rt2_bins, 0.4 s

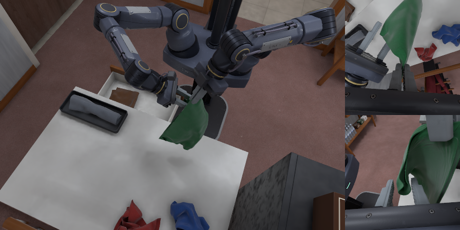R 476 10 1149, -20 79 -59, 97 24 0, 33. L 518 39 1245, 36 -29 -88, 62 78 0, 3. Base. Camera 959 98 1940, -45 -13 -88, -36 93 5

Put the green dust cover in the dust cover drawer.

0 128 128 128 128 128 128 255 128 128 128 128 128 128 255 128 128 128
